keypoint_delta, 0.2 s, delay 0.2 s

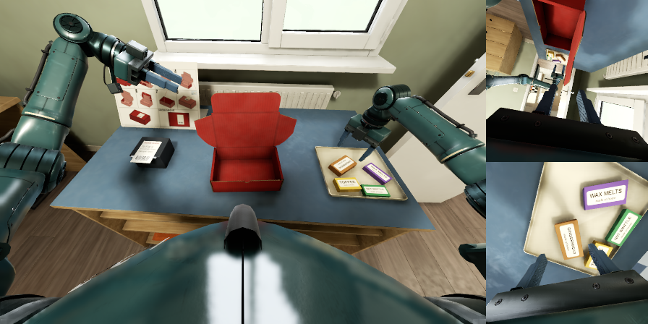R 404 434 422, 0 100 0, 53 0 -85, 80. L -186 201 452, 87 50 3, -4 1 100, 40. Base. Head 0 50. Camera 533, 0 77 64, 100 0 0

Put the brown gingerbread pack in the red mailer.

R503554494 L500500500 E499500
